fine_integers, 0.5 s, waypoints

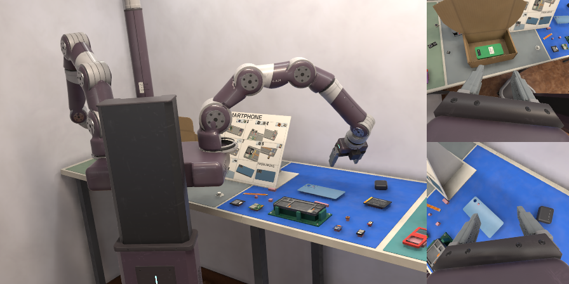R 259 -614 133, 62 20 -76, 29 -96 -2, 81. L 334 235 222, 41 -59 -70, -82 -57 0, 60. Base. Camera -1384 -420 716, 95 16 -28, 14 -99 -10
25950,-61426,13338,-28079,-4087,-10347,8114,33397,23526,22185,23095,-12053,9672,6046,0,0,0

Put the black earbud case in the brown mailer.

26032,-73356,11145,-29964,3660,-10944,7448,33402,23515,22178,23096,-12040,9667,6046,11,-19,3
